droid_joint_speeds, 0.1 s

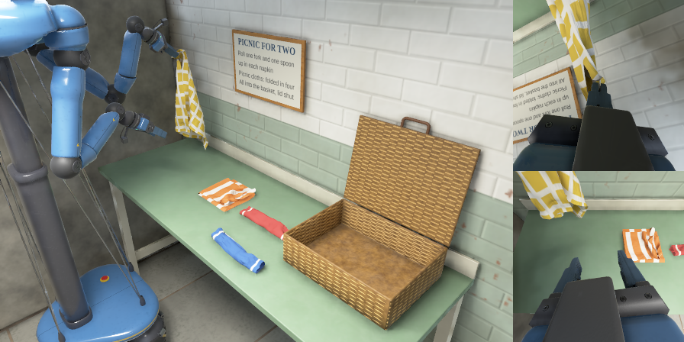R joints -30 -30 142 -24 -68 20, 389 -133 1109, 76 1 -65, 12 -98 13, 69. L joints -30 42 119 -25 -113 158, 603 11 1400, 77 0 -64, 34 85 41, 3. Torso joints 837. Base. Camera -360 -1646 1772, 58 67 -47, 74 -67 -3

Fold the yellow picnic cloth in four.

[0.00, 0.00, 0.00, 0.00, 0.00, 0.00, 0.26, 0.00, 0.00, 0.00, 0.00, 0.00, 0.00, 0.96, 0.000, 0.000, 0.000, 0.00]
